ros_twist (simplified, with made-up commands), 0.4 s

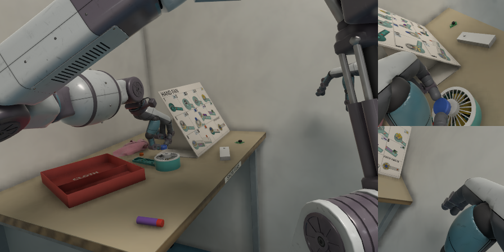R 512 -396 180, 34 5 -94, 93 15 34, 119, tips 21 -14 152, 30 130 154, 6 130 154. L 551 283 73, 1 0 -100, -71 71 0, 12, tips 24 -35 134, 26 -79 135, 9 -55 81. Base. Camera -432 378 358, 96 -20 -21, -22 -97 -8

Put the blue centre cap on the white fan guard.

right_twist: {linear: {x: 0.000, y: 0.000, z: 0.000}, angular: {x: 0.00, y: 0.00, z: 0.00}}
right_gripper: {position: 0.119}
right_thumb: {thumb_x: 0.000, thumb_y: 0.000, thumb_z: 0.000}
right_index: {index_x: 0.000, index_y: 0.000, index_z: 0.000}
right_middle: {middle_x: 0.000, middle_y: 0.000, middle_z: 0.000}
left_twist: {linear: {x: -0.001, y: -0.019, z: -0.032}, angular: {x: 0.00, y: 0.00, z: 0.00}}
left_gripper: {position: 0.000}
left_thumb: {thumb_x: 0.000, thumb_y: 0.000, thumb_z: 0.000}
left_index: {index_x: 0.000, index_y: 0.000, index_z: 0.000}
left_middle: {middle_x: 0.000, middle_y: 0.000, middle_z: 0.000}
cmd_vel: {linear: {x: 0.000, y: 0.000}, angular: {z: 0.000}}
